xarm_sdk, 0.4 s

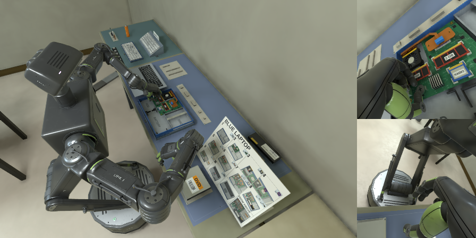R 352 -222 896, 0 0 -100, -91 41 0, 56, tips 15 11 124, 24 82 126, 6 83 125, -10 40 66, -22 39 60. L 396 280 836, -2 1 -100, -97 -26 1, 4, tips 18 -33 107, 18 -60 108, 7 -43 74, -10 -40 66, -21 -39 59. Base. Camera 275 -644 1737, 18 61 -77, 95 -31 -2
right.set_servo_cartesian([352.3, -221.9, 896.1, 179.8, -0.2, -114.2])
right.set_gripper_position(498)
right.move_thumb(14.9, 11.2, 124.4)
right.move_index(23.8, 82.2, 125.7)
right.move_middle(6.4, 82.7, 125.1)
right.move_ring(-10.2, 40.1, 65.7)
right.move_little(-21.8, 39.0, 59.7)
left.set_servo_cartesian([395.8, 280.1, 835.7, 179.2, 0.8, -75.2])
left.set_gripper_position(37)
left.move_thumb(17.9, -32.8, 106.7)
left.move_index(18.0, -60.5, 108.0)
left.move_middle(6.6, -43.5, 73.9)
left.move_ring(-10.0, -40.1, 65.9)
left.move_little(-21.1, -39.0, 59.4)
base.move(0.0, 0.0, 0.0)

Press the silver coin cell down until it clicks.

right.set_servo_cartesian([352.5, -221.8, 896.0, 179.9, -0.2, -114.2])
right.set_gripper_position(500)
right.move_thumb(14.9, 10.9, 124.4)
right.move_index(23.6, 82.9, 125.8)
right.move_middle(6.4, 82.7, 125.6)
right.move_ring(-10.3, 39.8, 64.8)
right.move_little(-21.5, 38.9, 59.7)
left.set_servo_cartesian([395.8, 280.1, 835.6, 179.2, 0.8, -75.2])
left.set_gripper_position(8)
left.move_thumb(17.7, -33.4, 105.7)
left.move_index(18.3, -56.3, 107.0)
left.move_middle(6.6, -43.5, 72.9)
left.move_ring(-10.0, -40.3, 65.4)
left.move_little(-20.8, -39.0, 59.4)
base.move(0.0, -0.1, 0.0)
